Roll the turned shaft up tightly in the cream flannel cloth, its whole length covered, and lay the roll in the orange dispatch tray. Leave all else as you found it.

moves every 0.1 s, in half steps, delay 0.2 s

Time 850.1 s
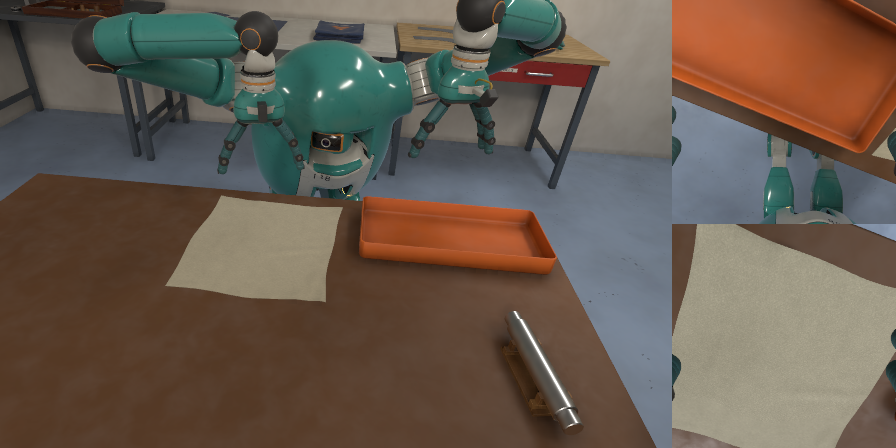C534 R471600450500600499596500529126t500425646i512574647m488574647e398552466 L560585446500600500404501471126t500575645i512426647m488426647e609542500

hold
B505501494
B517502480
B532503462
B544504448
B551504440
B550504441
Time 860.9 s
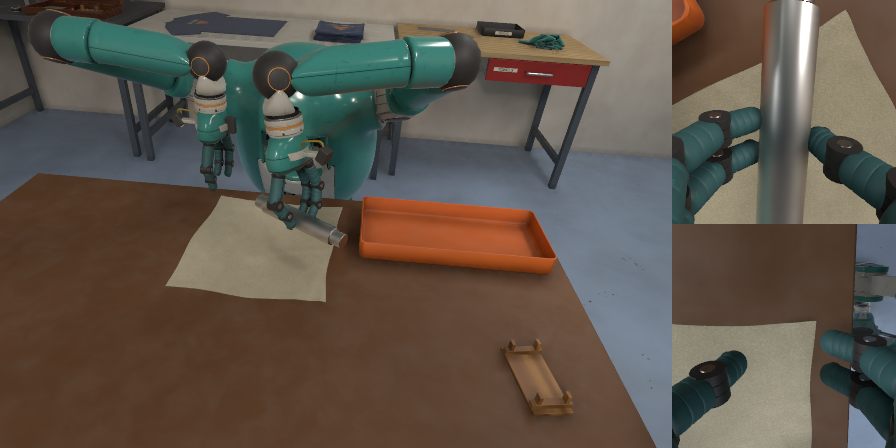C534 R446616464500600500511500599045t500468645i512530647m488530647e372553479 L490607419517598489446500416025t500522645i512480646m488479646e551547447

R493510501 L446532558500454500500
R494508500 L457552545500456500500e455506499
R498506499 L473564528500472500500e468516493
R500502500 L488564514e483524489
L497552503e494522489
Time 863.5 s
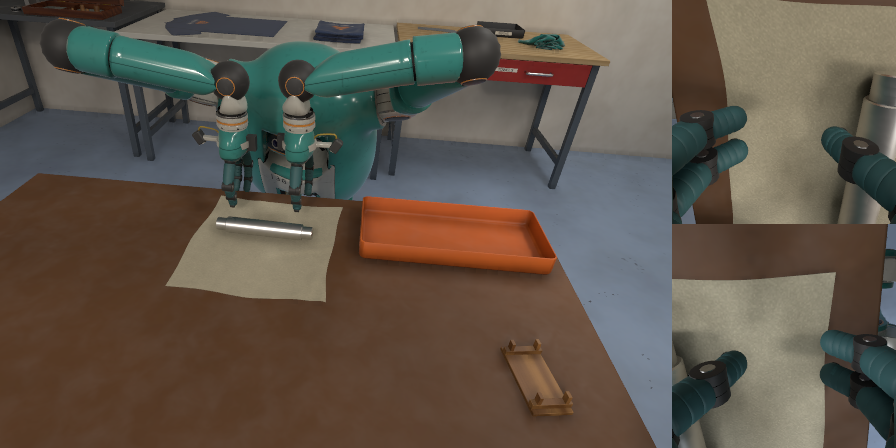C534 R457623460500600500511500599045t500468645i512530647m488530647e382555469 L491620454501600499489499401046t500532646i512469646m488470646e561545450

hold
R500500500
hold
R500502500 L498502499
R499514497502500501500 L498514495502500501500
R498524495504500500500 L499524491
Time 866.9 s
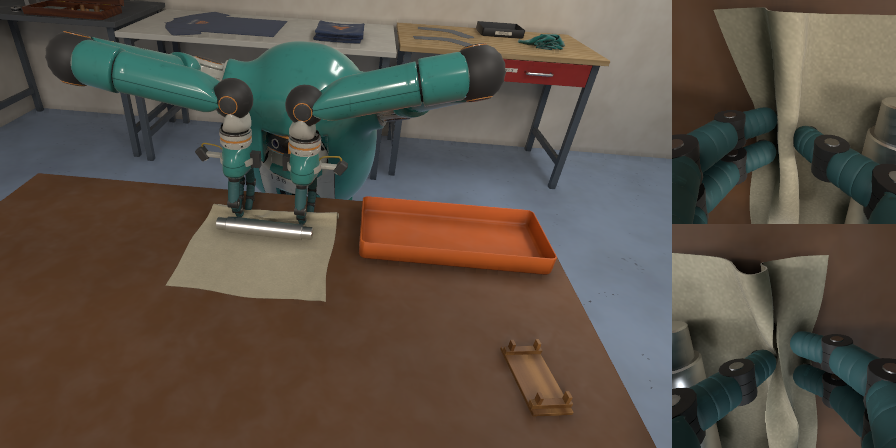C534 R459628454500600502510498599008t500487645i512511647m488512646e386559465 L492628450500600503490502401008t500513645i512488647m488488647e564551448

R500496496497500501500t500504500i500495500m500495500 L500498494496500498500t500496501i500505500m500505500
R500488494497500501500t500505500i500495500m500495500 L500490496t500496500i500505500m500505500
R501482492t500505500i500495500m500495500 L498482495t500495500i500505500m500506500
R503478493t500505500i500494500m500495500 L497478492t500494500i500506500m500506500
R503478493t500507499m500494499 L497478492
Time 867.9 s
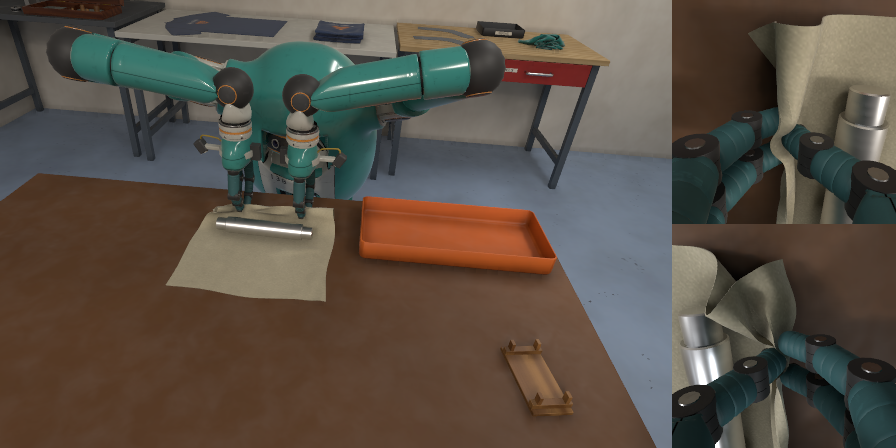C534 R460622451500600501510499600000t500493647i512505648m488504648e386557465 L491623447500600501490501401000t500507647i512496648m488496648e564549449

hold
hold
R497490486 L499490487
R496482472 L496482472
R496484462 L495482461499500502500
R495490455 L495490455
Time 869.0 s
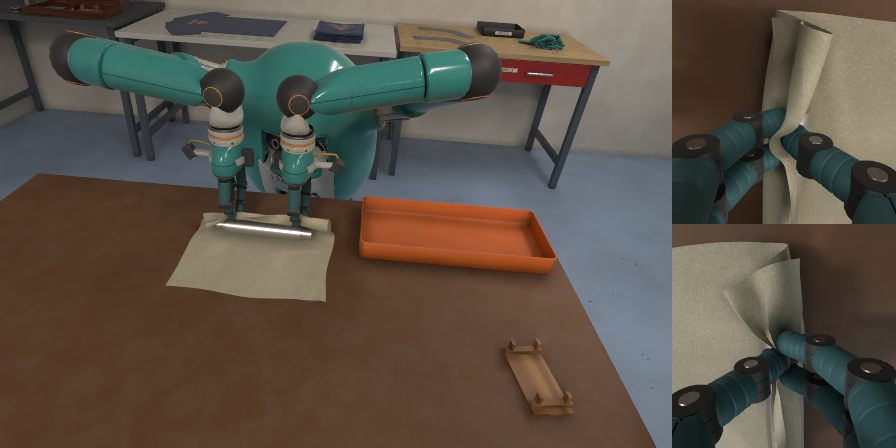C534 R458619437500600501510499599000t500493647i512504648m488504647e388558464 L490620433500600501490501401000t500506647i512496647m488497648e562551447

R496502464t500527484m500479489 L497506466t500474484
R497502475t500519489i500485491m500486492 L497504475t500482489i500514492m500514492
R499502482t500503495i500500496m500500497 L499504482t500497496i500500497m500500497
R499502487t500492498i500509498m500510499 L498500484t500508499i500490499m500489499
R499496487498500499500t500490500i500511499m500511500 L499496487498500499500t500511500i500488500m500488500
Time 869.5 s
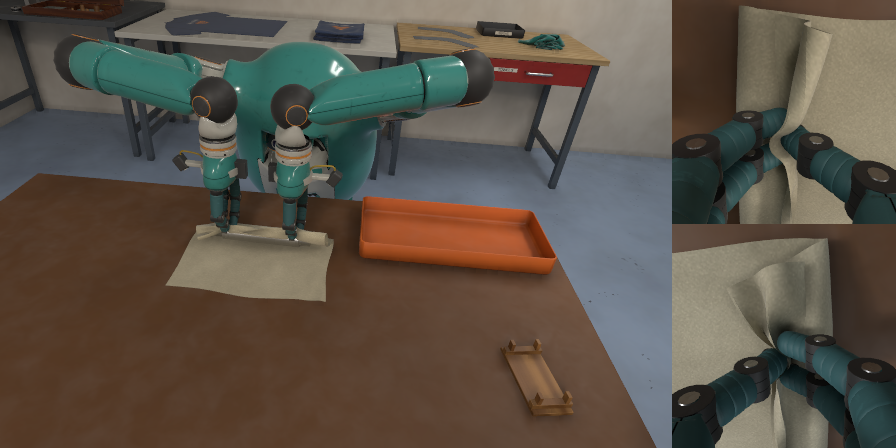C534 R457620427500600501510499600000t500493646i512505648m488504647e391559462 L489620424500600501490501401000t500506646i512497647m488497648e559553446

R499484493494500500500t500490501i500511501m500511501 L499484493494500500500t500511501i500488501m500488500
R500472500487500501500t500496501i500505501m500505501 L498472499487500501500t500505500i500494501m500495500
R501472509480500502500m500501500 L501470509479500504500t500501500i500499500
R503478514472500504500 L502478516472500504500t500499500
R504486521469500502500 L502486522471500503500
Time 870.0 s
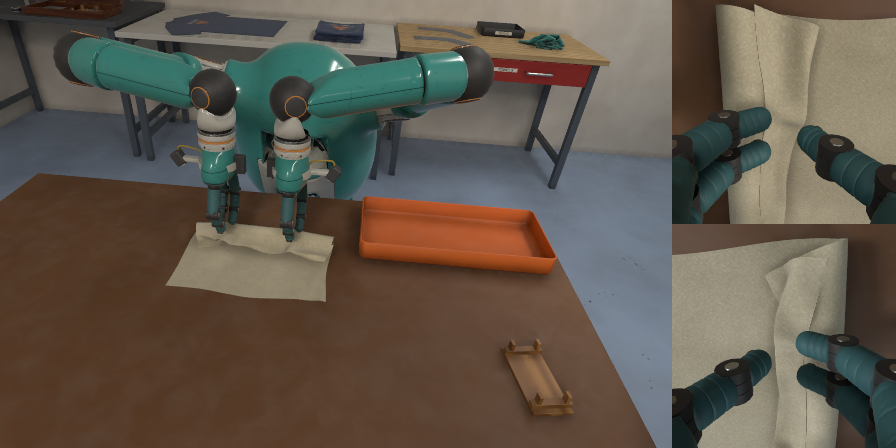C534 R457616425499600494510506599015t500483645i512516647m488516647e391558462 L488617421499600494490494401016t500517646i512484647m488484646e559551446

R504494526469500502500 L500494526469500502500
R504500528469500502500 L501502529469500502500
R504504528470500505500 L501504529469500502500
R504506526470500505500 L502506527471500503500
R504506526471500503500e508482506 L502506527472500504500
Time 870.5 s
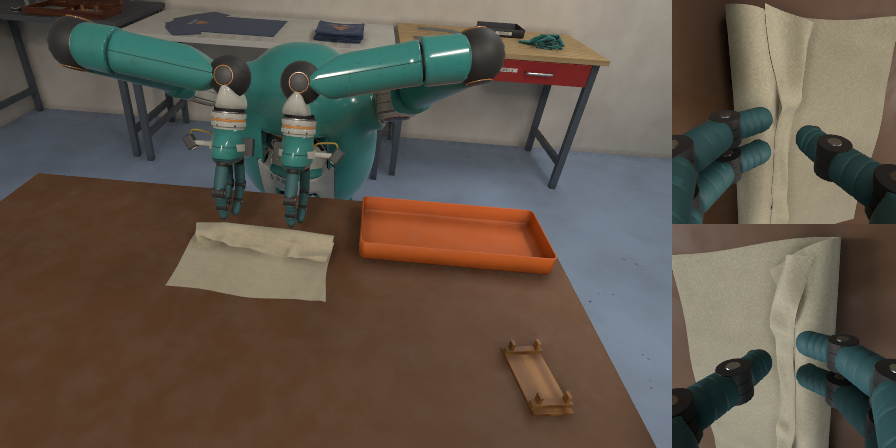C534 R458614431497594466509534593015t500484646i512516647m488515647e387553467 L488614427497594466490466406014t500516646i512485646m488484646e563545451

R502504516482500501500 L501504518482500501500
hold
R500502500 L500500500500500500500
L501500498
R501502498 L501504498
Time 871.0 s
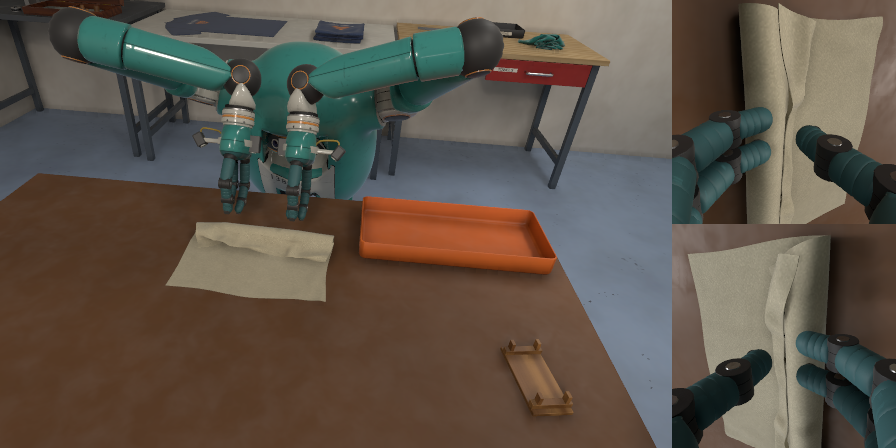C534 R459614435495587451509550586015t500484646i512516647m488515647e388550468 L489615431495587451491451414014t500516646i512485646m488484646e562542452

R498518488 L498520488
R497536477 L497534477
R495530459496500500500 L495528459496500500500
R495512448488500502500 L494512448488500502500
R494506446480500502500m500502501 L494508446481500503500i500498501
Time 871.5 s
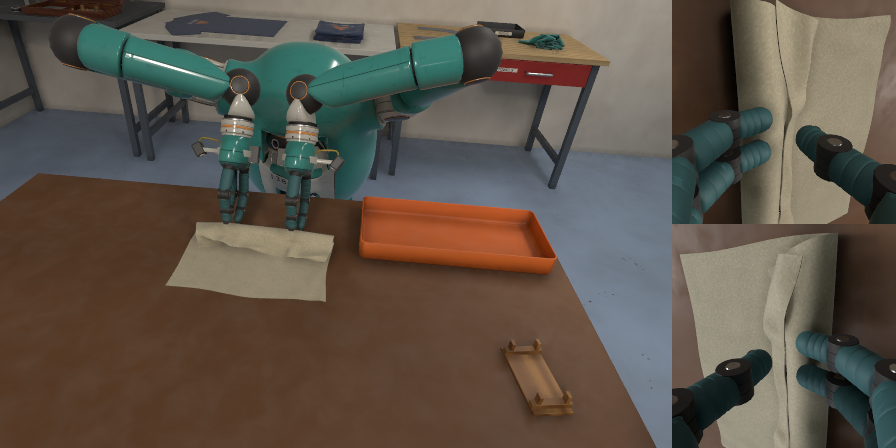C534 R458619431495587451509550586013t500484646i512514646m488514646e388552467 L488619428495587451491450414013t500516646i512486646m488486646e562545451

R494506446472500504500m500503502 L496508446475500503500i500497502m500497502
R494504446471500503500i500504502m500504502e505506493 L496506446471500503500i500495502m500496502
R494504448472500504500m500505502 L494504446471500503500m500495502
R493508445474500504500i500506502 L495508444473500502500i500493502m500494502e487512490
R492512440477500503500m500506502 L496516442478500502500
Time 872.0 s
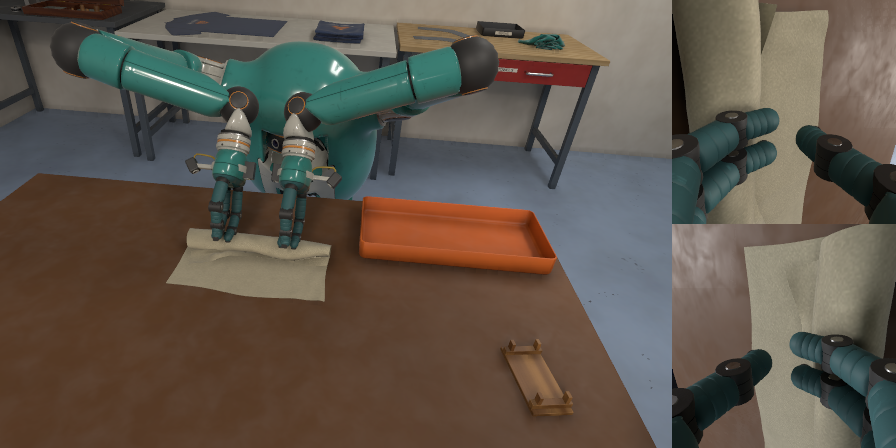C534 R457618417493575434507567574011t500484646i512512646m488512646e389555465 L487618413493575434492433426010t500516646i512489646m488488646e561548448

R492514440485500500500i500505501 L497518440487500501500i500492503m500493503
R492514440i500505501m500507501 L497518440i500491503m500493502
R492516440e506514492 L495518439
R493514443e508510492 L495514444i500494501
R495504459i500503500 L497504460
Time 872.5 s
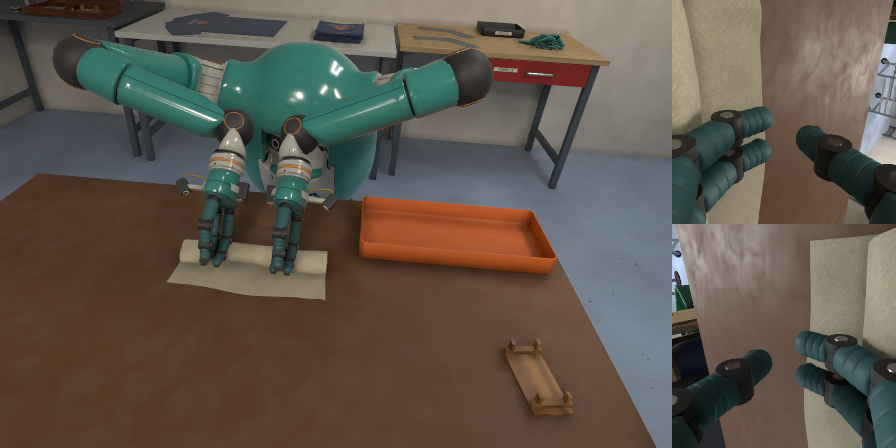C534 R456619401492565425507576565015t500484646i512515647m488515647e390560462 L485620398492566425494425435015t500516646i512484648m488484648e559553446

R496490479i500502500 L498490478i500498499
R500468500i500501500m500501500 L500468500i500500499m500499499e500476511
R502454522i500498499m500498499 L502454522i500504499m500502499e506468516
R506470554i500497499m500496499 L506468554i500504499m500503499e511474515
R509492577 L509494577i500504499m500503499e508482512
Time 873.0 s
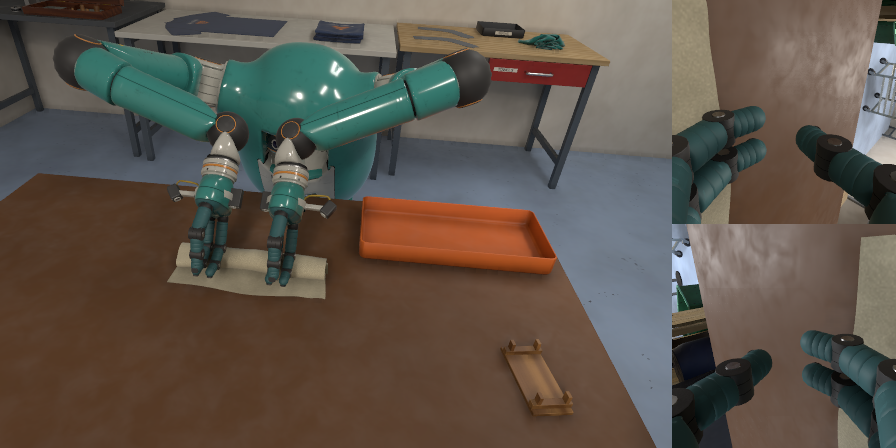C534 R455616395492565424507576565018t500484646i512518647m488519647e390559462 L484617391492565425493424435018t500516646i512480648m488481647e558553445

R508504579i500498500 L510506580
R505504565 L507506566
R504506538 L504504538
hold
hold
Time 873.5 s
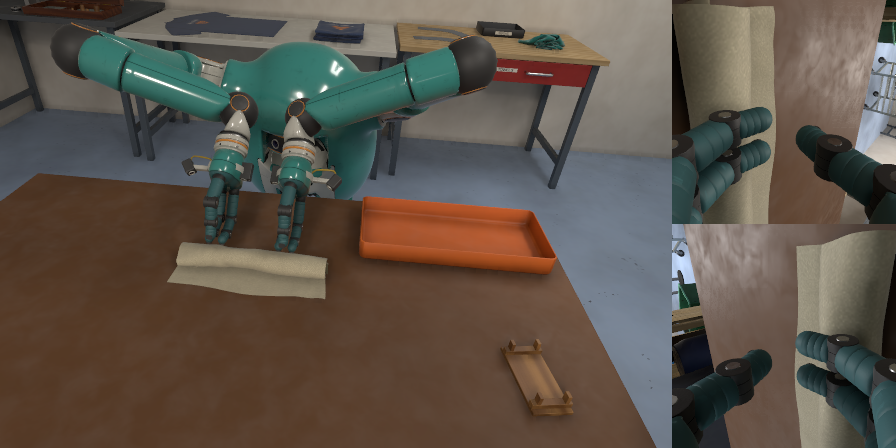C534 R456614413493564424507576564015t500484646i512515647m488515647e389555464 L486615409492565424493424435014t500516646i512485647m488484646e560548448

hold
L500500500
hold
R500508504 L500510504
R502524512 L502526512
R501528498e506512492 L501528498
R496518468e504508495 L496516468e494510493
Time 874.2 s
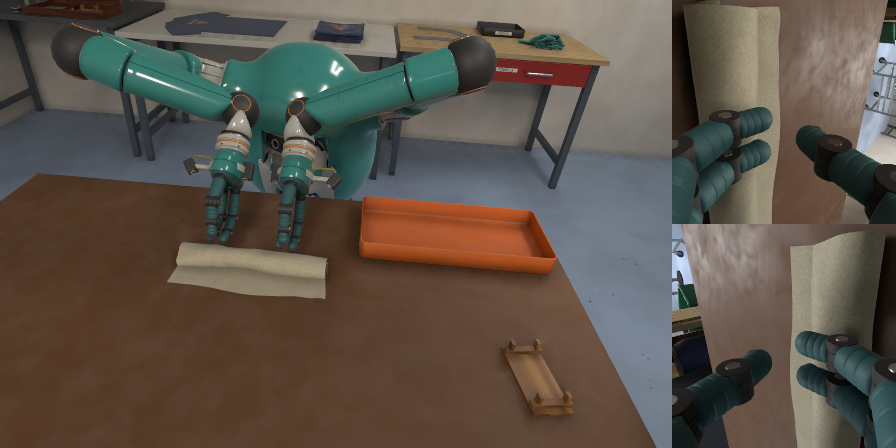C534 R457615413492565424507576564014t500484646i512515647m488515647e389556464 L486616410492565425493424435014t500516646i512485647m488484646e559548448

R494504446e499506497 L493504445e495506496
R492502436e500510496 L494504437m500498501e497508497
R492504436i500503501m500504502e502508496 L495504435500500500500i500496502m500497502
R492506436i500504501 L495506435
R492510436i500505501m500506502 L495512435i500495502m500493503
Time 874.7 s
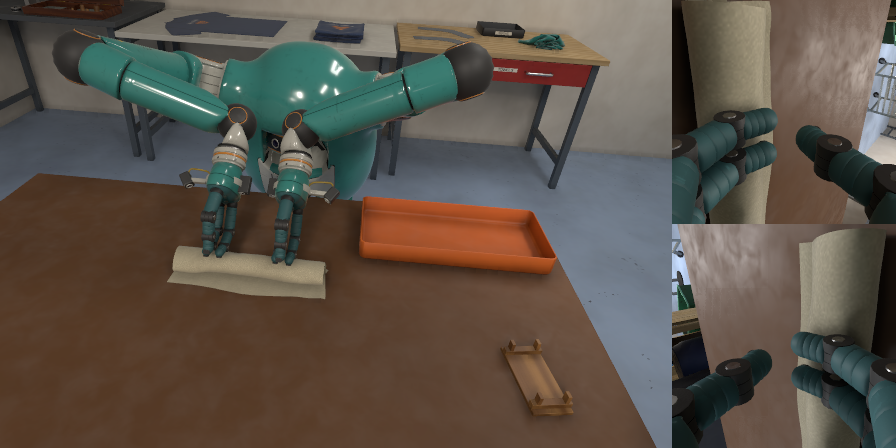C534 R456618405492565424507576564011t500484646i512512646m488512645e390558463 L485618402492565424493424435011t500516646i512488646m488489645e558551446

R493516434i500506502m500507502 L495518433i500493502
R494520437m500507502 L495520435i500492502m500492502
R494520437i500507502m500508502 L496520438i500491502m500491502e483518489
R494514448m500508502 L495512448
R494502467i500506501 L497502466
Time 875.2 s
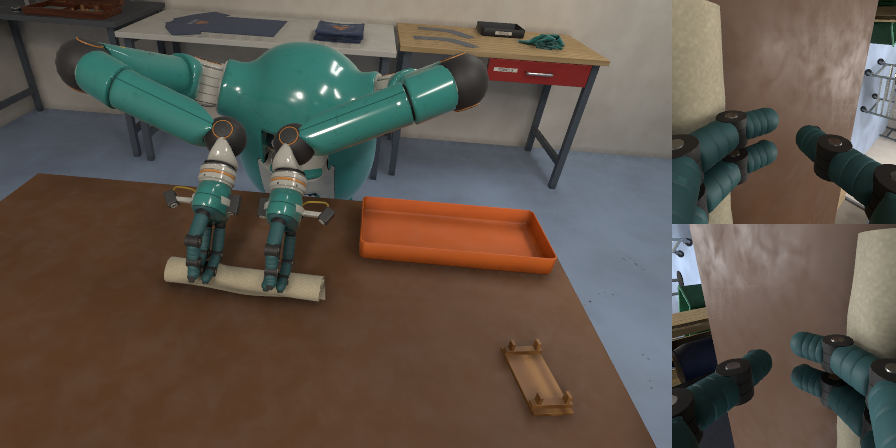C534 R454618388492565424507576565012t500484646i512513646m488512646e392561461 L484619385492565425494424435011t500516646i512488646m488488646e556555444

R488482488502500501500 L499488487503500499500t500508500i500487500m500487500
R474460504504500500500m500502500e481472520 L498472499512500498500t500516500i500478499m500478499
R457446525509500499500i500499500m500498499 L494464508520500498500t500522500i500476499m500477499
R440454545514500497500i500496499m500496499 L487470516529500497500i500487499m500487499
R428464554516500498500m500496499 L483482521534500497500i500496499m500496499
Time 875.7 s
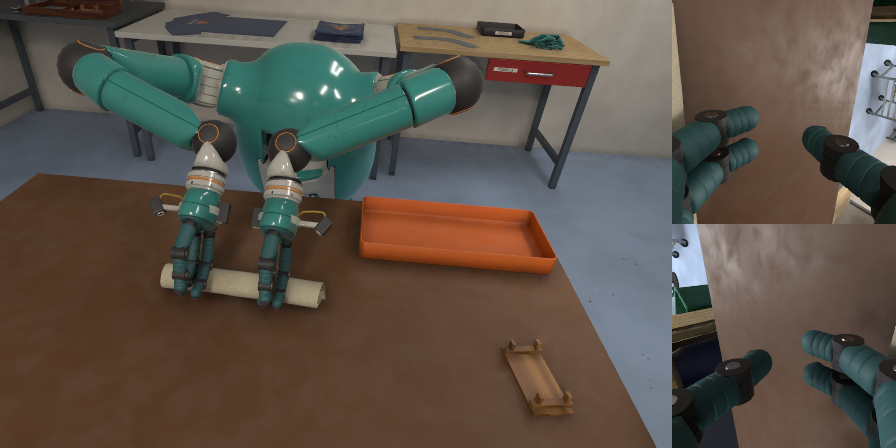C534 R451615381492567426507574566019t500484646i512519648m488520648e391560461 L483617377493569428493427432034t500523646i512473647m488472648e554555444

R423470559518500499500 L479492524534500497500i500501500m500501500
R427474561518498499500e438484561 L479498524534500497500m500501500e467498497
R431476558516500498500e444486561 L479502524534500497500
R437480552516500498500 L477500525534500497500
R450486542513500499500 L479504524536500496500
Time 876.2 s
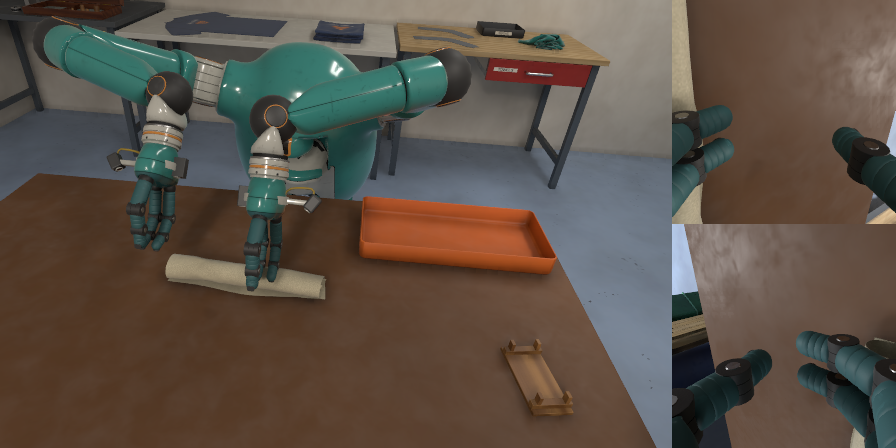C534 R433605396494577436507564576015t500484646i512516647m488516647e374554476 L479613384495587451491451413062t500539646i512460646m488460647e548552444

R468490526509500499500 L480504522536500497500
R487496510 L480504522534500497500
L479502524534500497500
L479504524535500495500
R500500500 L483504519528500496500
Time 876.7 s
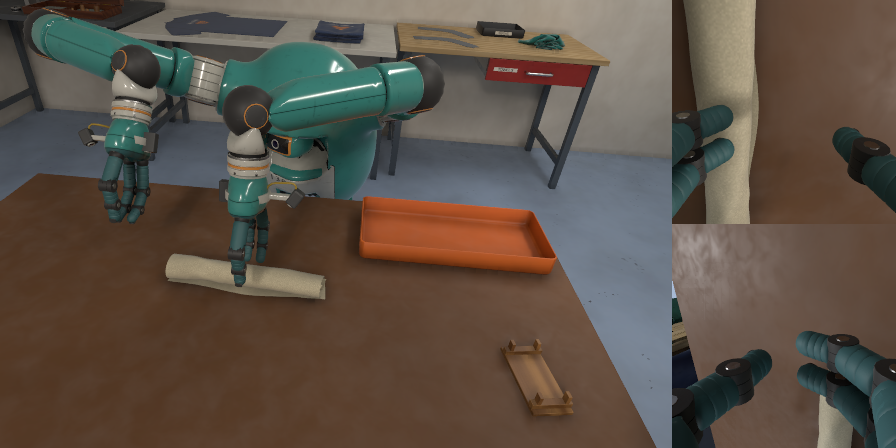C534 R421602405494582443508557582015t500484646i512516647m488516647e366554486 L473614391498598482490482402062t500540646i512461647m488460647e537556442

hold
L499500502
L501500498500500500500
L500500500
hold
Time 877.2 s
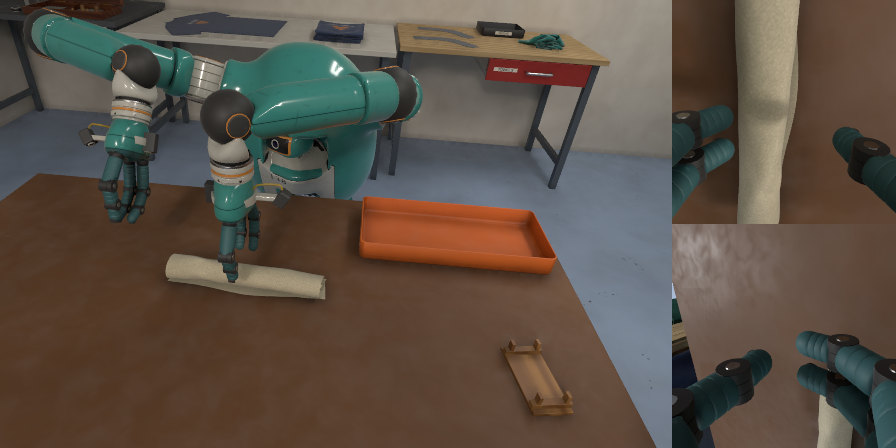C534 R421602405494582444508557582015t500484646i512516647m488516647e366554486 L470615395500600501490501401062t500540646i512461647m488460647e527560442

hold
L500516511499502502500
L500532522497506501500
L502544522
L500546515t500496500i500504500m500504500
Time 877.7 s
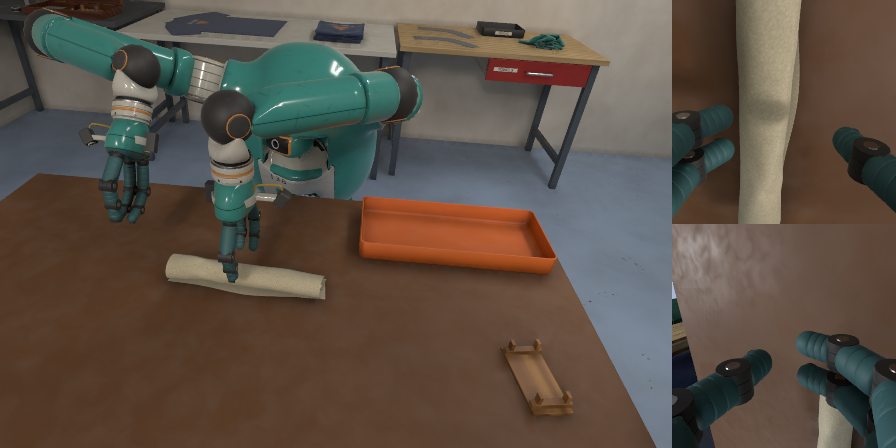C534 R421602405494582444508557582015t500484646i512516647m488516647e366554486 L470616396500600501489501401062t500540646i512461647m488460647e528561441

L500540506500502500500t500495500i500510500m500511500
L499530502t500495500i500505500m500506500
L500516500t500495500i500505500m500505500
Lt500495500i500504500m500503500
Lt500495499i500505499m500505499
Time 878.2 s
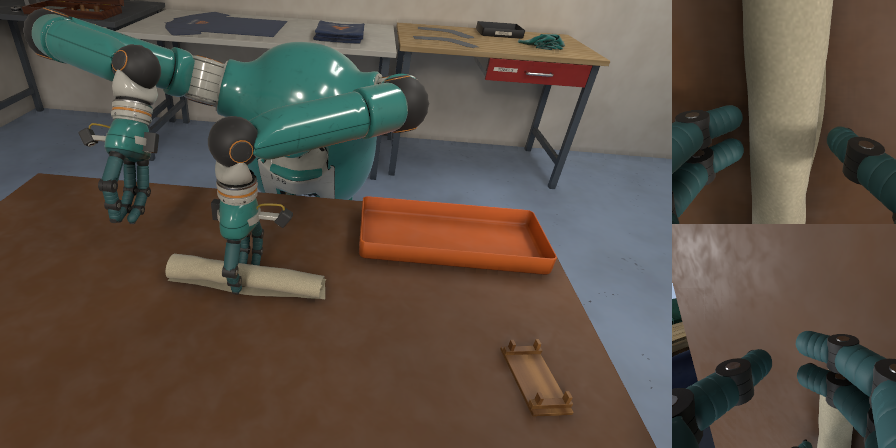C534 R421602405494582444508557582015t500484646i512516647m488516647e366554486 L470626400500600500486500401051t500535646i512467647m488468647e532564440

Lt500497500i500503500m500504500
Lt500495500i500505500m500505500
Lt500495500m500505500
Lt500495500i500505500m500505500
Lt500495500i500505500m500505500
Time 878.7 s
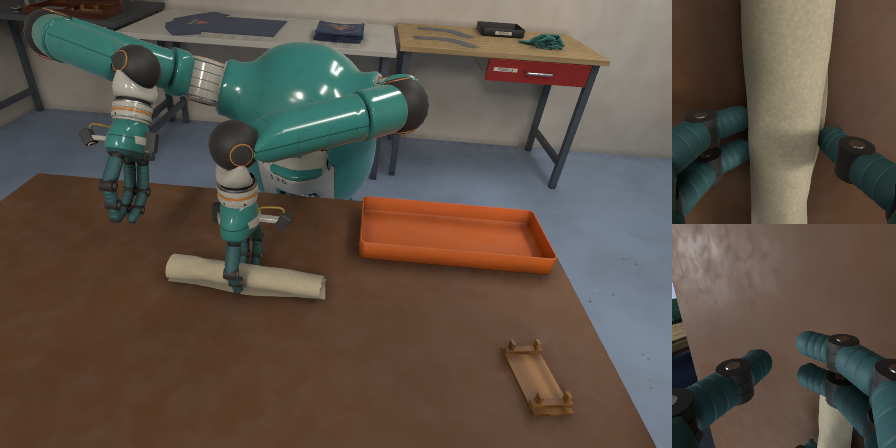C534 R421602405494582444508557582015t500484646i512516647m488516647e366554486 L470627400500600500486500401039t500529646i512472647m488473647e532564440

Lt500495500i500505500m500505500
Lt500494500i500505500m500506500
Lt500499499i500506499
Li500507499m500504499
Lm500502499
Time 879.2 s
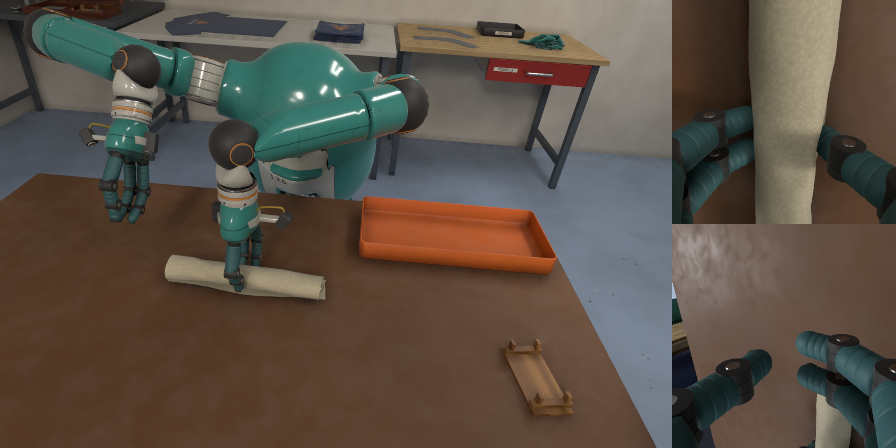C534 R421602405494582444508557582015t500484646i512516647m488516647e366554486 L470627400500600500486500401032t500525647i512476647m488476648e532564440

Lt500498499i500507499
Li500502499m500502499
Lt500489497i500509497m500509497
Lt500480493i500515495m500515495
Lt500474490i500520493m500520493
hold
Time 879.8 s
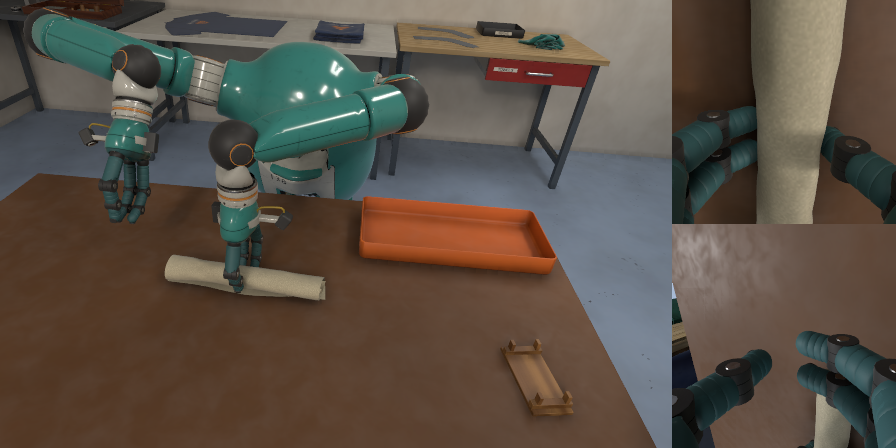C534 R421602405494582444508557582015t500484646i512516647m488516647e366554486 L470627400500600500486500401032t500527646i512478647m488478647e532564440

hold
hold
L500478500t500493498i500507498m500506498
L500452500t500484495i500513496m500512496
L500424500t500475490i500520493m500519493
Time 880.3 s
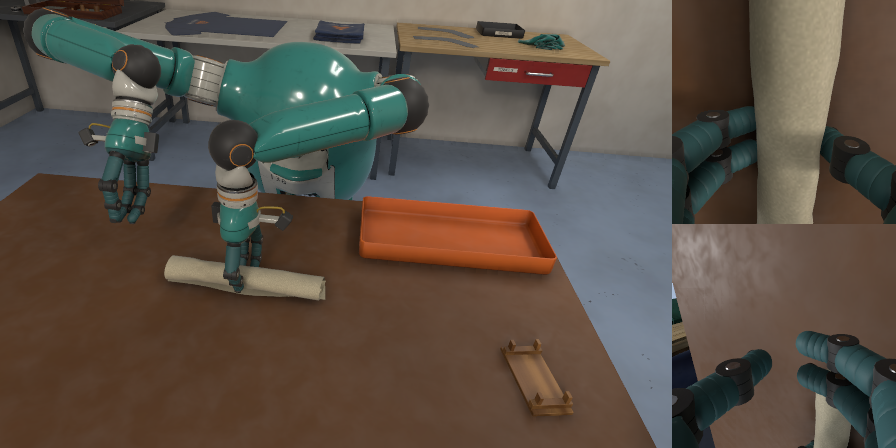C534 R421602405494582444508557582015t500484646i512516647m488516647e366554486 L470627400500600500486500401031t500527645i512478647m488478647e532564440

L507408503500498500500
L530408510
L558426517500498500500e557454515
L583456524500498500500e587462515
L596484529
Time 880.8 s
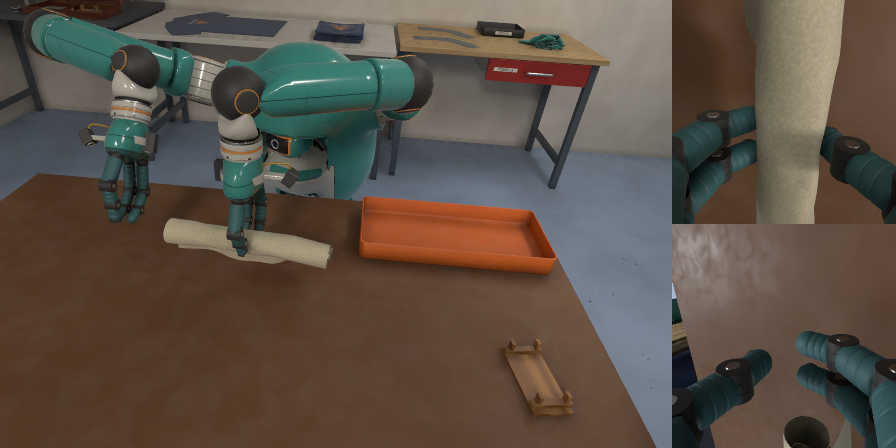C534 R421602405494582444508557582015t500484646i512516647m488516647e366554486 L474607401500600500487500401031t500527645i512478647m488478647e534556443

L602498531500498500500
L602498531
L602498531
L600498531503498499500
L600498531
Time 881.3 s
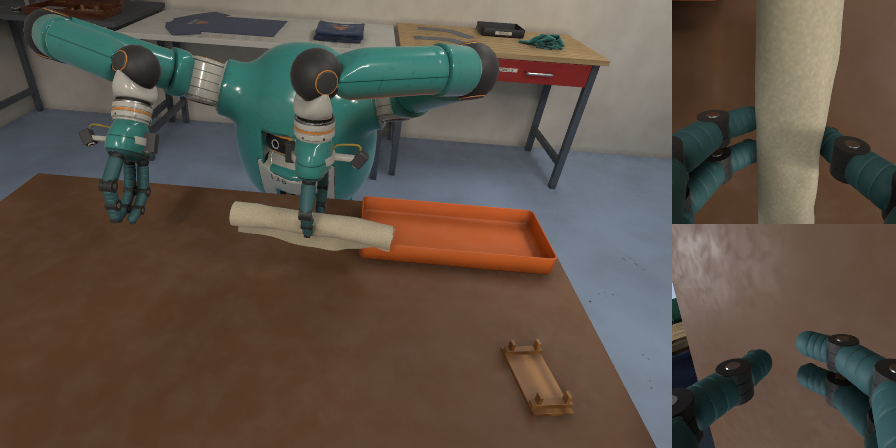C534 R421602405494582444508557582015t500484646i512516647m488516647e366554486 L500603409499600499488499401031t500527645i512478647m488478647e561550447

L602498531501498498500e587504547
L602498531500498500500e585504555
L600498531e580510557
L601498529e574516557
L602498530501498498500e570518561
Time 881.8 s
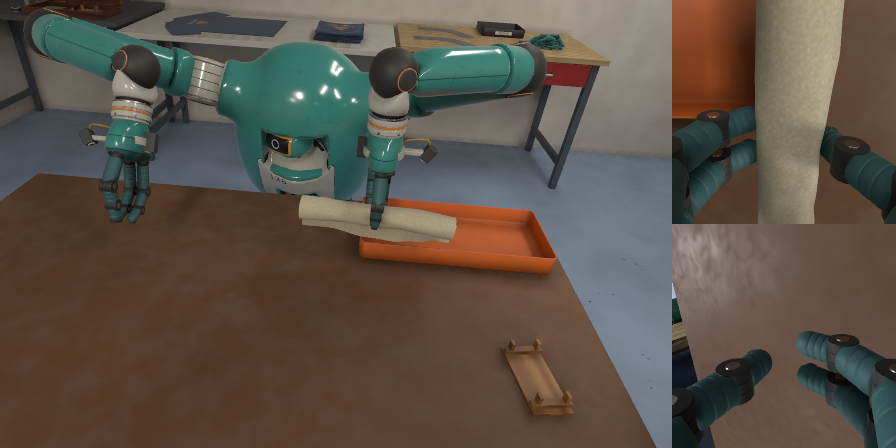C534 R421602405494582444508557582015t500484646i512516647m488516647e366554486 L527603417499600499490499400031t500527645i512478647m488478647e586552459

L602498531
L600500531501498498500
L594506528
L585518525500498500500
L556532517
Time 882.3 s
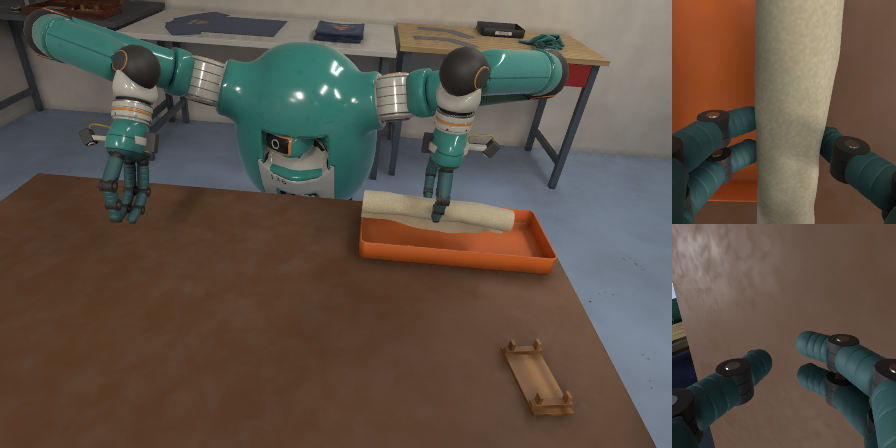C534 R421602405494582444508557582015t500484646i512516647m488516647e366554486 L555604425500600500492500400031t500527645i512478647m488478647e605557476

L525540508
L507528503
hold
hold
hold
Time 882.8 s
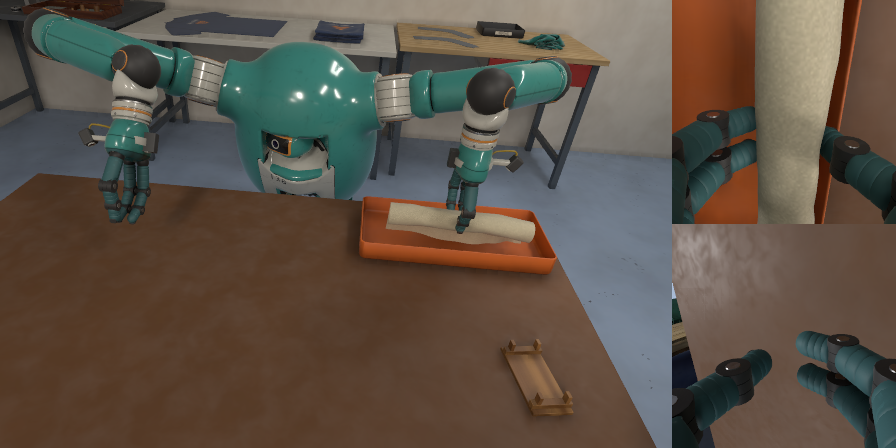C534 R421602405494582444508557582015t500484646i512516647m488516647e366554486 L565612429500600500492500400031t500527645i512478647m488478647e612563486

hold
hold
hold
hold
hold
